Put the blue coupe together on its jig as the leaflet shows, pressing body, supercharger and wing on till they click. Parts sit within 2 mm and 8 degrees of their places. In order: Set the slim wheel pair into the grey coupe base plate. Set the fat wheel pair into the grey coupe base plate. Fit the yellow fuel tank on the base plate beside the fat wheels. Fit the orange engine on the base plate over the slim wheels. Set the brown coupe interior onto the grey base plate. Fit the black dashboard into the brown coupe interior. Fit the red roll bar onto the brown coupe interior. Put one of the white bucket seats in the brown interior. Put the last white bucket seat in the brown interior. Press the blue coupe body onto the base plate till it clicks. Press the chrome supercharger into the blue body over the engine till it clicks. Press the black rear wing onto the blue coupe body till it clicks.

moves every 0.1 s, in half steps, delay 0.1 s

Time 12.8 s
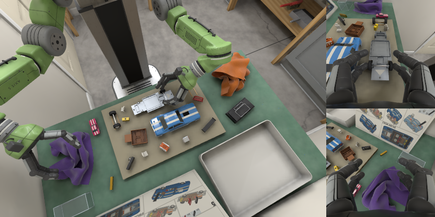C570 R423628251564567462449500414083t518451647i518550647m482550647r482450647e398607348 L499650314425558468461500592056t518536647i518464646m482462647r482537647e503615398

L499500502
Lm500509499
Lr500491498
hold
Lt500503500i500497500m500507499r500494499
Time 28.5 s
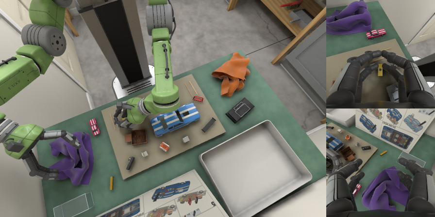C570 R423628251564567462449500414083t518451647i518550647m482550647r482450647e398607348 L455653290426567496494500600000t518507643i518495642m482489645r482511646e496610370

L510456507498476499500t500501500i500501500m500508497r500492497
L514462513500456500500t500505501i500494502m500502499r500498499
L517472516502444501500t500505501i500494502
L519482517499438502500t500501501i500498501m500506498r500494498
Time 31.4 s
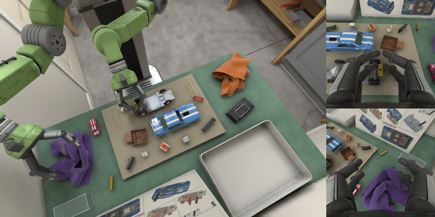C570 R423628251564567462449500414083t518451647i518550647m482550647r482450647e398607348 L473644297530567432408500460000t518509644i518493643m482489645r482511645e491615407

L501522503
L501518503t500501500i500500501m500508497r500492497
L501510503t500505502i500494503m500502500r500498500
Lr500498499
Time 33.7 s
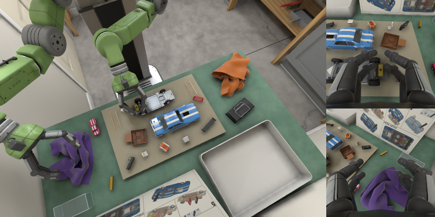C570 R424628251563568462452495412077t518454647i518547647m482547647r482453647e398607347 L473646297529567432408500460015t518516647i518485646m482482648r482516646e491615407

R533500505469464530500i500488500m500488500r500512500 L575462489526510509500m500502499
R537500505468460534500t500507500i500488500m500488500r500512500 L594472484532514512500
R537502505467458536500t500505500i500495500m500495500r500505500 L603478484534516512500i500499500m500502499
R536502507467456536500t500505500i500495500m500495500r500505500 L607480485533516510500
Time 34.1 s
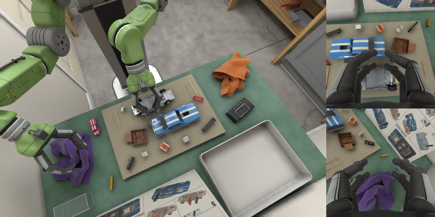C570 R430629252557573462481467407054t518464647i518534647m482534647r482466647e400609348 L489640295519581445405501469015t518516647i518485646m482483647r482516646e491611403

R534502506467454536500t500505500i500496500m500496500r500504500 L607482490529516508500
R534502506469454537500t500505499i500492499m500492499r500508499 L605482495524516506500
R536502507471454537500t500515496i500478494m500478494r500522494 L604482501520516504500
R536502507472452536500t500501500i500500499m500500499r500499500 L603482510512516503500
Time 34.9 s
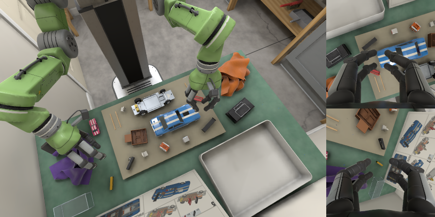C570 R446631253541583463565445448041t518471647i518528646m482528646r482472646e407611346 L534633297501592461400499494016t518516647i518484646m482484647r482516646e503601387

R534502506479450534500 L597484542483518499500
R537502505480448535500 L594486545476518500500
R537504505480448535500 L591486550469516502500
R534502506482448536500 L586486557464516502500
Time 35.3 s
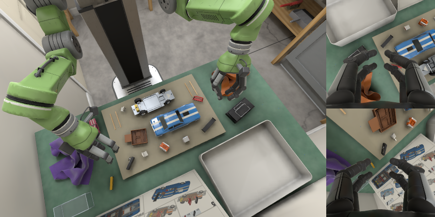C570 R453632254532587463591461487042t518471647i518529646m482529646r482471646e412612344 L555630305495585447400499508016t518516647i518484646m482484646r482516646e510602392

R534502506484448537500 L578488558463516504500
R534502506485448535500 L560492548468512504500
R534504506485446535500 L540496533478508501500
R535502504487446536500 L519498517489504500500
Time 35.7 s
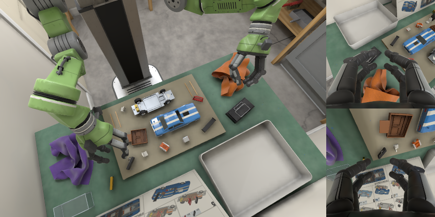C570 R461633255523590463595488528042t518471647i518529646m482529646r482471646e417611341 L570627316486569429402500519016t518516647i518484646m482484646r482516646e515605399

R533504504489446535500
R533504504492446534500 L497500501500500500500
R533502505494444534500
R533502505494444534500
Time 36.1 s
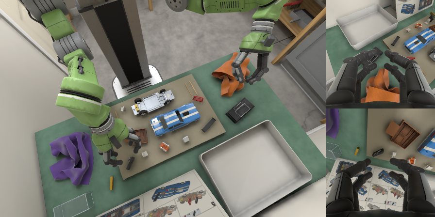C570 R468634256513592464575514565042t518471647i518529646m482529646r482471646e423610338 L572627317485567427402500520016t518516647i518484646m482484646r482516646e516605399

R534502506494444534500
R534504506496444535500
R534502506498444534500
R534502506499444532500
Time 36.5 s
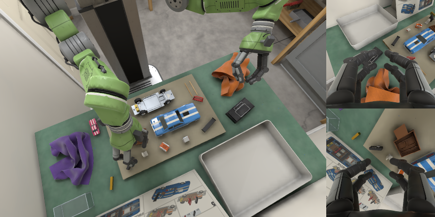C570 R476635257504593465535532588042t518471647i518529646m482529646r482471646e430608336 L572627317485567427402500520016t518516647i518484646m482484646r482516646e516606399

R533504504501444533500
R533504504501444533500
R533502505503444534500
R533502505505444535500
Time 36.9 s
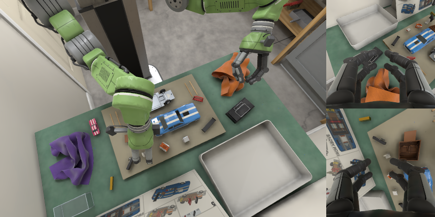C570 R484637257495594465487534593042t518471647i518529646m482529646r482471646e438605333 L572628317485567427402500520016t518516647i518484646m482484646r482516646e516606399

R534502506505444533500
R534502506508444532500
R533502505510444533500
R531502505510446533500
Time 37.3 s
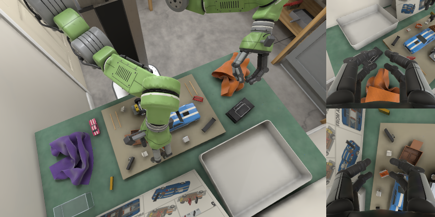C570 R491637258485593466442519579042t518471647i518529646m482529646r482471646e446600331 L572628317485567427402500520016t518516647i518484646m482484646r482516646e516606399

R529506504509450530500
R520514504506464520500
R511520505504478511500
R503514503
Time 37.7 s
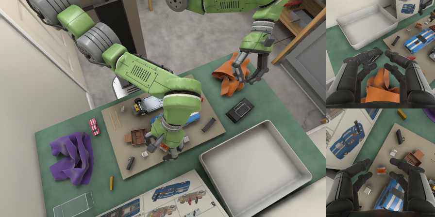C570 R497640259478591466418501557042t518471647i518529646m482529646r482471646e453595330 L572628317485567427402500520016t518516647i518484646m482484646r482516646e516606400

R497504501500498500500
hold
hold
hold
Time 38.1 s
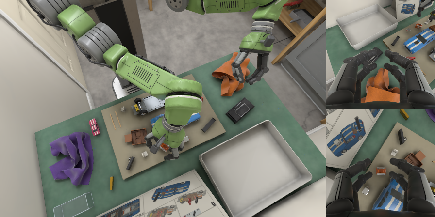C570 R497641259478591466417500555042t518471647i518529646m482529646r482471646e453596330 L572627317485567427402500520016t518516647i518484646m482484646r482516646e516606400

hold
hold
L496498500
L494498499
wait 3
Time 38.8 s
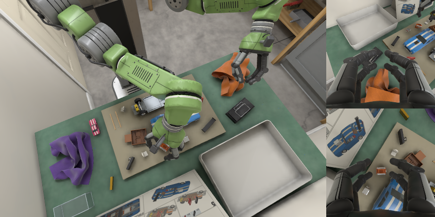C570 R497641259478591466417500555042t518471647i518529646m482529646r482471646e453596330 L572628317485567427402500520016t518516647i518484646m482484646r482516646e516606400

R495514502
R495530502500502500500
R496540500
R497542501500502500500
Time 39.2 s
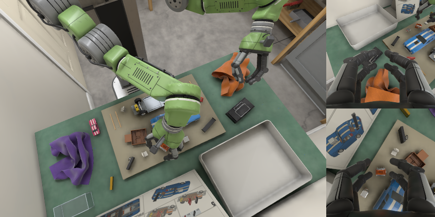C570 R497646259477591466417500556042t518471647i518529646m482529646r482471646e453597330 L572628317485567427402500520016t518516647i518484646m482484646r482516646e516606400

R497540501
R497534501
R497520503
hold
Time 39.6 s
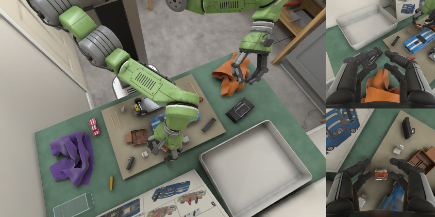C570 R497654259476591467418499557042t518471647i518529646m482529646r482471646e453598330 L572628317485567427402500520016t518516647i518484646m482484646r482516646e516606400

hold
Rt500503500i500498500m500498500r500502500
Rt500505500i500496500m500496500r500504500
Rt500505500i500496500m500496500r500504500
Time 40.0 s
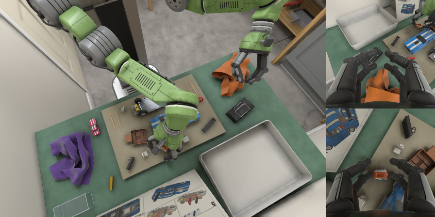C570 R497654259477591467417500556040t518472647i518528646m482528646r482472646e453599330 L572628317485567427402500520016t518516647i518484646m482484646r482516646e516606400

Rt500505500i500496500m500496500r500504500
Rt500501500i500499500m500499500r500501500
Rt500509497i500488497m500488497r500512497
Rt500501500i500499500m500499500r500501500
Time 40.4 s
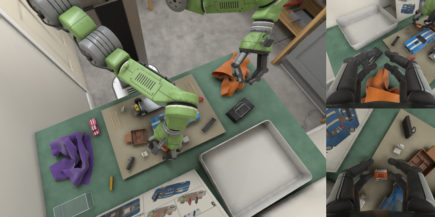C570 R497654259477591467417500556031t518477647i518524646m482524646r482476646e453599330 L572628317485567427402500520016t518516647i518484646m482484646r482516646e516606400

Rt500505498i500493498m500492498r500508498
Rt500497502i500503502m500499501r500501501
Rt500497501
hold
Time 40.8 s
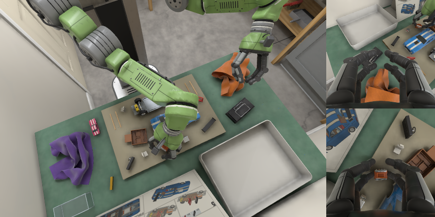C570 R497654259477591467417500556023t518480646i518520646m482523647r482477647e453599330 L572628317485567427402500520016t518516647i518484646m482484646r482516646e516606400

Rm500497500r500503500
hold
R496496500
R496480500m500497499r500503499
R497458503500502500500r500504499
R499434513500512500500m500496499
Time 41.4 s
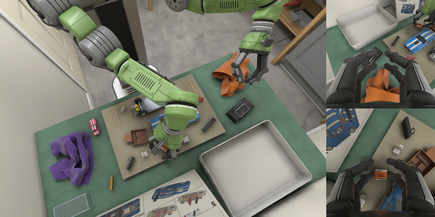C570 R497651259477591467418500557027t518478647i518521647m482523647r482477647e453598330 L572628317485567427402500520016t518516647i518484646m482484646r482516646e516606400

R498424525500526500500m500496499r500504499
R500444541500544500500
R500472555500558500500
R500490561502566501500m500495499r500505498
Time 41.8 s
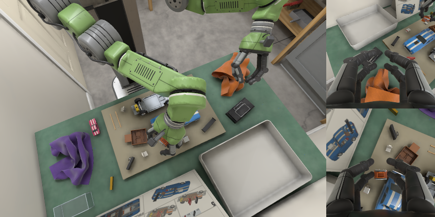C570 R497640264472591471429500571028t518478647i518522647m482523647r482477647e455593330 L572627317485567427402500520016t518516647i518484646m482484646r482516646e516606400

R499496563502568501500m500495498
R497498562502568501500r500505498
R496498564502568501500
R496498564502568501500
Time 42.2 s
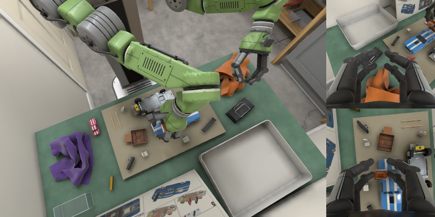C570 R497638277461591488471501596028t518478647i518522647m482523647r482477647e459583331 L572628317485567427402500520016t518516647i518484646m482484646r482516646e516606400

R496498564500568500500m500494499r500506499e503466497
R496498564501570498500
R495500563503568499500e490488502
R495500563502568501500e485496504 Le503504499
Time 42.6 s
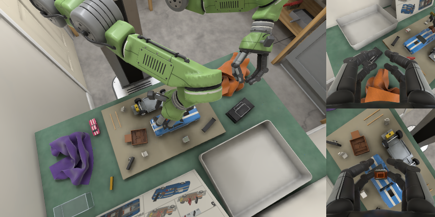C570 R497638291461592507521501598028t518478647i518522647m482523647r482477647e459575332 L572627317485567427402500520016t518516647i518484646m482484646r482516646e516605400

R495500563502568501500r500506498
R494500565503570499500e472506514
R494502565503568499500m500493498e466520518 Le503504499
R495504561502566501500r500506498e463528521
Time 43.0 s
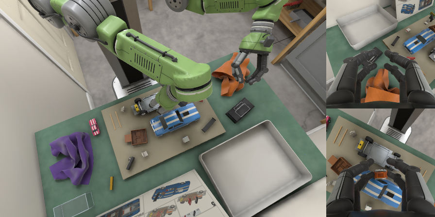C570 R497638305470592525566501575028t518478647i518522647m482523647r482478647e453575335 L572628317485567427402500520016t518516647i518484646m482484646r482516646e516606399

R495510557504560502500r500507498e464532522
R494528539504542502500
R497536518503520499500
R497526507503508499500
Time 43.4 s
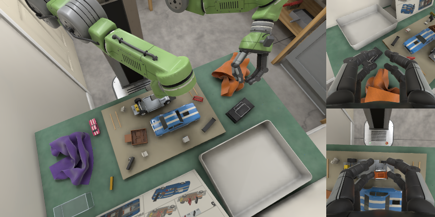C570 R496641316483592536590501543028t518478647i518522647m482523647r482478646e446582340 L572627317485567427402500520016t518516647i518484646m482484646r482516646e516607399

R497510503m500492498
R497502501500500500500
hold
hold
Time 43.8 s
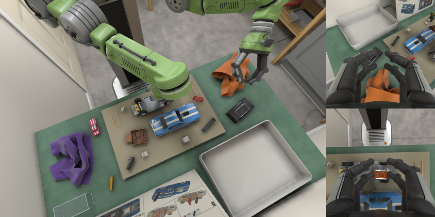C570 R496645317484591537592500540028t518478647i518522647m482522647r482478646e445585340 L572628317485567427402500520016t518516647i518484646m482484646r482516646e516606399

Rr500508499
hold
Rm500492497r500508498
R497498501
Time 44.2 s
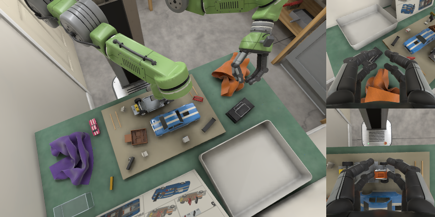C570 R496645317484591537592500540028t518478647i518522647m482522647r482477647e445585340 L572628317485567427402500520016t518516647i518484646m482484646r482516646e516607399

R497500501
R497510503m500491498
R497520503502500501500r500509497
R497522501
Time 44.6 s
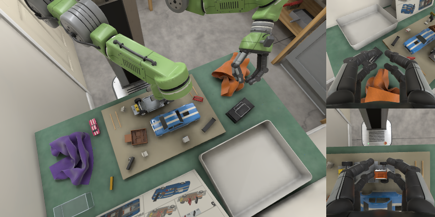C570 R496647317484591537592500540028t518478647i518522647m482522646r482478647e445587340 L572628317485567427402500520016t518516647i518484646m482484646r482516646e516607399

R498516499
R497510501
hold
hold
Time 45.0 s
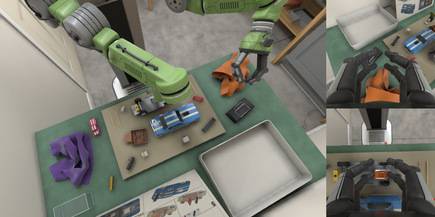C570 R496650317483591538592500540028t518478647i518522647m482523647r482478647e445588340 L572628317485567427402500520016t518516647i518484646m482484646r482516646e516607399

Rt500497500i500503500m500493498r500506498
Rt500495500i500505500m500496498r500503498
Rm500497498r500502498
Rm500498498r500502498
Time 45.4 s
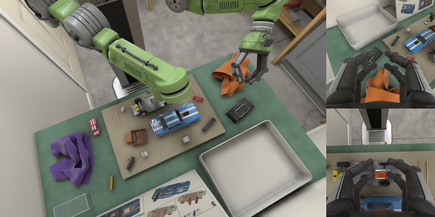C570 R496650317483591538592500540034t518474647i518525647m482523646r482477646e445589340 L572628317485567427402500520016t518516647i518484646m482484646r482516646e516607399

Rr500501499
Rm500499499
Rm500500499r500501500
Rm500501500r500499500
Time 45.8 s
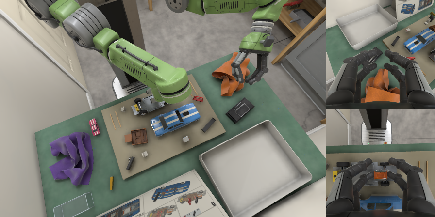C570 R496650317483591538592500540037t518473647i518526647m482523645r482476645e445589340 L572628317485567427402500520016t518516647i518484646m482484646r482516646e516607399

hold
Rm500501501
Rm500502501r500498501
Rm500502501
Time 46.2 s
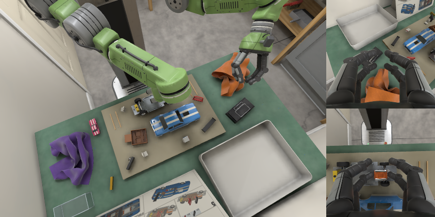C570 R496650317483591538592500540037t518473647i518526647m482524645r482475645e445589340 L572628317485567427402500520016t518516647i518484646m482484646r482516646e516607399

R497494501
R497478501
R494462498498504499500t500498500i500503500m500503500r500497500
R486456483495522496500t500492500i500508500m500509500r500491500
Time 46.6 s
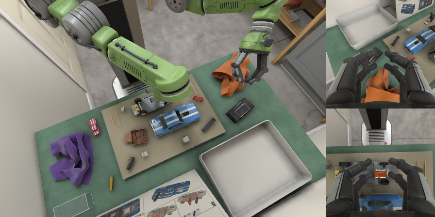C570 R496646316484591537592500539038t518473647i518527647m482527646r482473646e445586340 L572628317485567427402500520016t518516647i518484646m482484646r482516646e516606399

R476460466493544491500t500498500i500502500m500503500r500497500
R470474454493556486500t500495500i500506500m500506500r500494500
R467490451496560485500t500491500i500509500m500509500r500491500e445530502 Le501498498
R467496451498562484500t500490500i500511500m500510500r500490500
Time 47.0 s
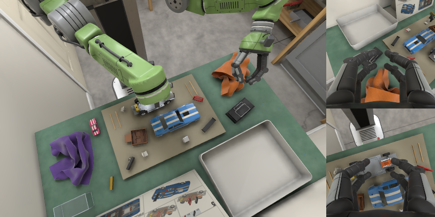C570 R492640309503594535600494507049t518467647i518533647m482533646r482467647e437585341 L572627317485567427402500520016t518516647i518484646m482484646r482516646e516606399

R469498452503562484500t500493500
R470498452507562483500m500504500
R470498452512560483500
R467498451515560480500
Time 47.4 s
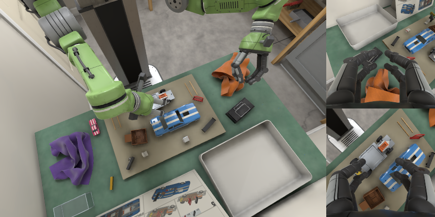C570 R487640298530590530590483461067t518458647i518542647m482541646r482459646e425591342 L572628317485567427402500520016t518516647i518484646m482484646r482516646e516606399

R468498449520558478500
R469498452522556479500
R469498452525556478500
R470498452527554477500
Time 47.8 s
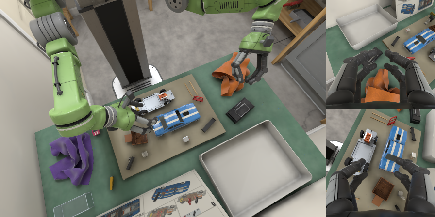C570 R481639286556579525561480424068t518458647i518542647m482542646r482459646e417594342 L571627317485567427402500520016t518516647i518484646m482484646r482516646e516606399

R470500452530550476500
R472502453532548477500
R473508458532542477500
R481522472522528484500
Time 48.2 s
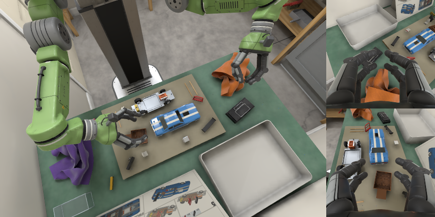C570 R476639275576563517526494404068t518458647i518542647m482542646r482459646e411596340 L571627317485567427402500520016t518516647i518484646m482484646r482516646e516606399

R490534487510514491500
R496524498
hold
hold
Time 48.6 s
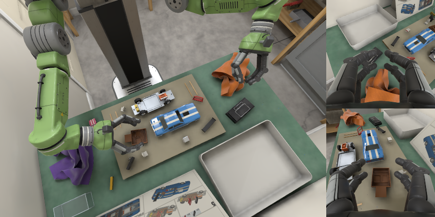C570 R474644272581556514517500401068t518458647i518542647m482542646r482459646e409599339 L571628317485567427402500520016t518516647i518484646m482484646r482516646e516606399

hold
R499500502
hold
hold
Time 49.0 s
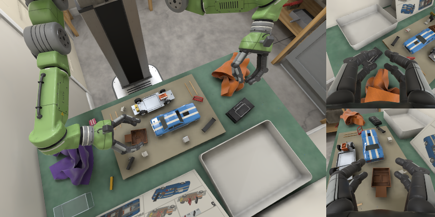C570 R474644272581557514517500401068t518458647i518542647m482542646r482459646e409599339 L571627317485567427402500520016t518516647i518484646m482484646r482516646e516606399

hold
hold
hold
R501498503
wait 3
R499518502500502500500e501498498 Le500490500
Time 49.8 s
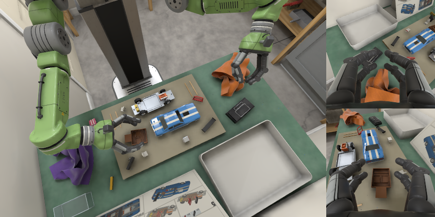C570 R475644272581557514517500401068t518458647i518542647m482542646r482459646e409599339 L571628317485567427402500520016t518516647i518484646m482484646r482516646e516606399

R499536502500504500500e501504498
R499542502e501514498 Le500496500
R499540502
R499522502
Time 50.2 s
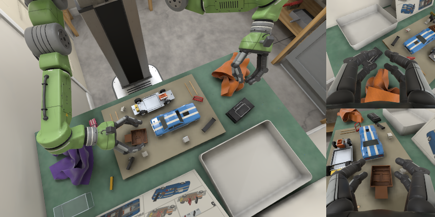C570 R475651272581557513515500401068t518458647i518542647m482542646r482459646e409600339 L571628317485567427402500520016t518516647i518484646m482484646r482516646e516605400

R497506501
hold
Rt500503500i500498500m500497500r500503500
Rt500505500i500495500m500495500r500505500
